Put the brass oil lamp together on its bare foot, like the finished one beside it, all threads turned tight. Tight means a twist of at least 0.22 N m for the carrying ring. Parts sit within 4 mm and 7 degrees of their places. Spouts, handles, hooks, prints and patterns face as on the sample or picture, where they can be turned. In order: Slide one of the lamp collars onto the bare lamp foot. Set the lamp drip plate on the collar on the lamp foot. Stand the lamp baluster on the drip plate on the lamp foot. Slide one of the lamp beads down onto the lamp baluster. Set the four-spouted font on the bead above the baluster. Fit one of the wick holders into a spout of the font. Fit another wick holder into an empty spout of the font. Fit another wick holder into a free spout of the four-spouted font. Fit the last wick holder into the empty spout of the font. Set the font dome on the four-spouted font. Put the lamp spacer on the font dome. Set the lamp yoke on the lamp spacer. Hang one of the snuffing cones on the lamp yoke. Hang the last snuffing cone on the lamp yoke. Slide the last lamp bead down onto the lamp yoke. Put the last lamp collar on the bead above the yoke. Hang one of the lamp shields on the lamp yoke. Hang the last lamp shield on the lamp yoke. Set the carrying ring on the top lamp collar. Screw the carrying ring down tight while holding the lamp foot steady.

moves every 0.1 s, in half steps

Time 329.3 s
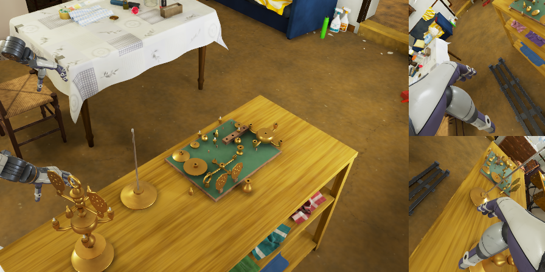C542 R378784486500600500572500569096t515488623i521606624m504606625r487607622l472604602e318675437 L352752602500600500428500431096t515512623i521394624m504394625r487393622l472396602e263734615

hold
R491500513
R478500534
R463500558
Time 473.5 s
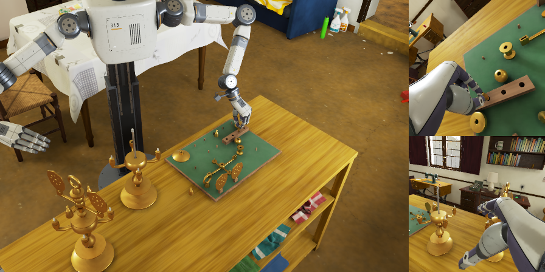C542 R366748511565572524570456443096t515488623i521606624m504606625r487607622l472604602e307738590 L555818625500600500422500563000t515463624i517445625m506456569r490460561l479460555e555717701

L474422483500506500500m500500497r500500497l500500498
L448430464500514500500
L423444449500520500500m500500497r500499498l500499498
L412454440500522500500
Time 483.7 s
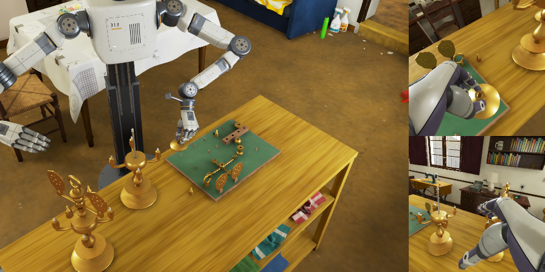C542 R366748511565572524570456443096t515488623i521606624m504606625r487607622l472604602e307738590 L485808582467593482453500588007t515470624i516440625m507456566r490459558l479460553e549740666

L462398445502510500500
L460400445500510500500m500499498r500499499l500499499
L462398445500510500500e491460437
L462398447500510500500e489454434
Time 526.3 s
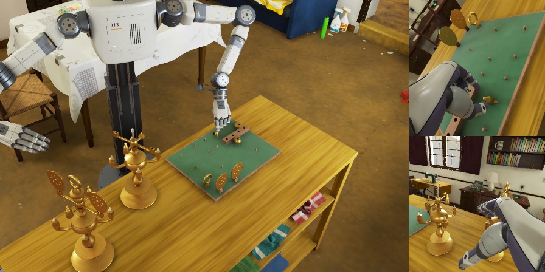C542 R366748511565572524570456443096t515488623i521606624m504606625r487607622l472604602e307738590 L528820621500600500489500599017t515476625i515431626m507456574r490460566l479461559e555718701

L500516500
L500530500
L500540500e503516476
L500542502
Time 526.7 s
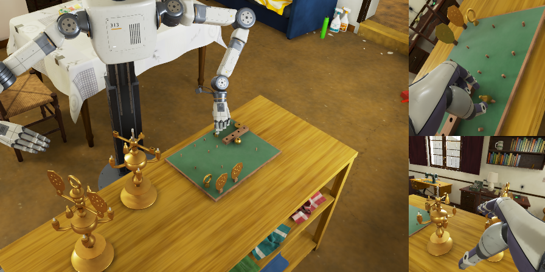C542 R366748511565572524570456443096t515488623i521606624m504606625r487607622l472604602e307738590 L528825621500600500489500599017t515476625i515431626m507456574r490460566l479461559e555720699

L500536500
L500530502
L500516500
hold
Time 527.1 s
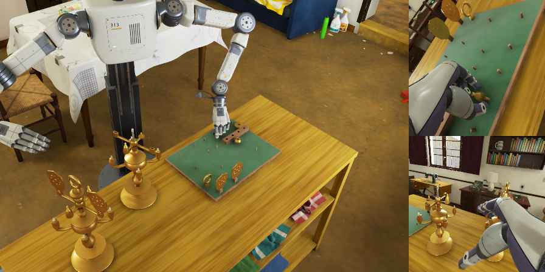C542 R366748511565572524570456443096t515488623i521606624m504606625r487607622l472604602e307738590 L528831621500600500489500599017t515476625i515431626m507456574r490460566l479461559e555724696

hold
hold
Lt500493500i500506500
hold
Lt499494500i500506500
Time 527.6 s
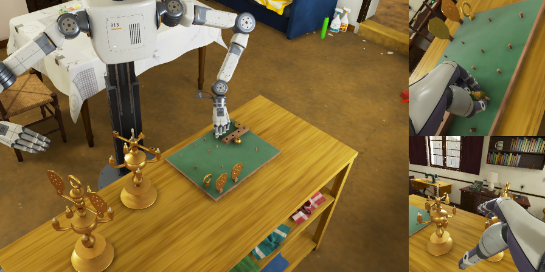C542 R366748511565572524570456443096t515488623i521606624m504606625r487607622l472604602e307738590 L528831621500600500489500599009t515470625i515436626m507456574r490460566l479461559e555724696

Lt500494500i501506500
Lt500494500
Lt501495498i501505498m500500499r500500499
Lt501492497i501508497m500500497r500500497l500500498
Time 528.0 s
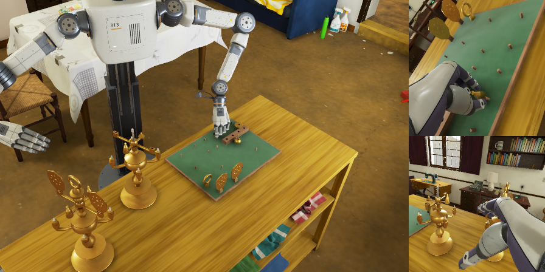C542 R366748511565572524570456443096t515488623i521606624m504606625r487607622l472604602e307738590 L528831621500600500489500599007t515469625i516438626m507456574r490460566l479461559e555723696

hold
L500492500t501490498i501509498m500500497r500500497l501500497
L500476500m500500497r500500497
L498452498m500500497r500500497l501499498
